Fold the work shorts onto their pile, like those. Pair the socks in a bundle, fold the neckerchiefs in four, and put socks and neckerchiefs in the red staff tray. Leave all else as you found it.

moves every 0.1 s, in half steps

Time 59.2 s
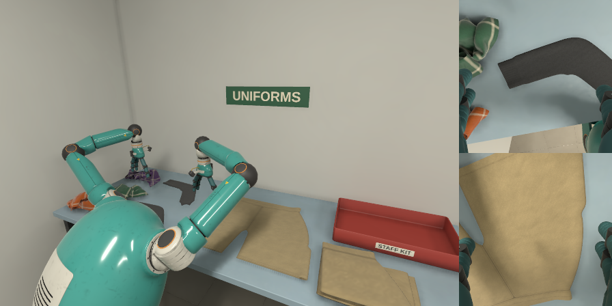C518 R468638517500600500426500568126t500425646i512574647m488574647e511591456 L372634577500600500574500432126t500575645i512426647m488426647e314591532

hold
B500500494
B500500480
B500500462
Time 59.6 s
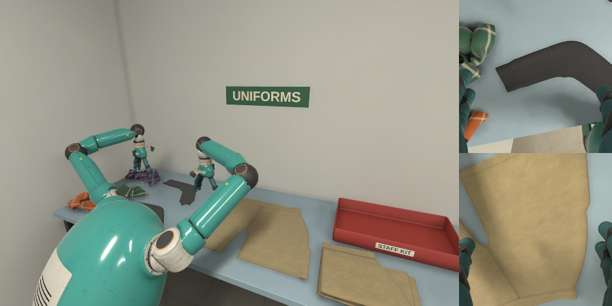C518 R471638514500600500429500570126t500425646i512574647m488574647e511591454 L377634578500600500571500430126t500575645i512426647m488426647e317591534

B500500448
B500500440
B500500440
B500500448
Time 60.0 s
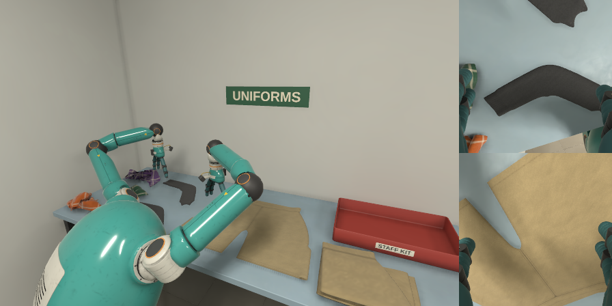C518 R484638500500600500442500582126t500425646i512574647m488574647e513591434 L403634579500600500558500418126t500575645i512426647m488426647e335591546

B500500463
B500500481
hold
hold
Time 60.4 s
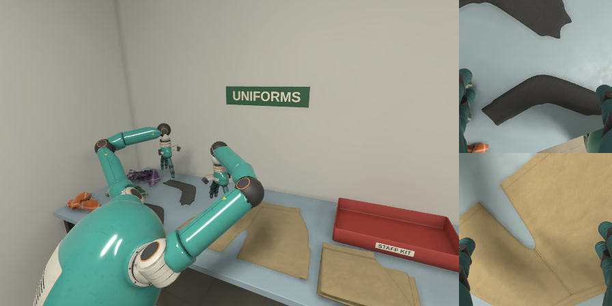C518 R487638495500600500447500585126t500425646i512574647m488574647e512591425 L410634578500600500553500415126t500575645i512426647m488426647e343591550

hold
hold
hold
Le498512510
Le498530523
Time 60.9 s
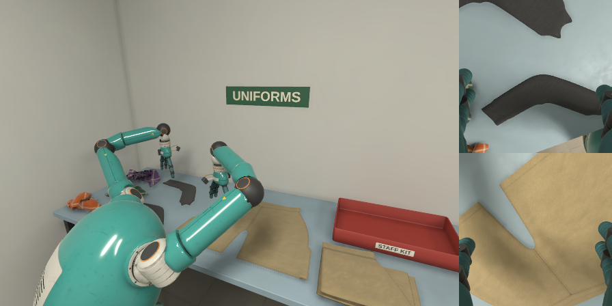C518 R487638495500600500447500585126t500425646i512574647m488574647e512591426 L410634578500600500554500416126t500575645i512426647m488426647e342592550

Le499538530
Le501538530
Le504534527
L500500500e506532524
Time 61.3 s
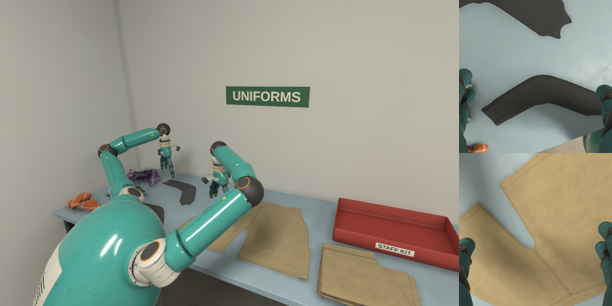C518 R487638495500600500447500585126t500425646i512574647m488574647e512591426 L410634578500600500554500416126t500575645i512426647m488426647e343600557

Le506530522
Le505526519
Le506522517
Le507522516
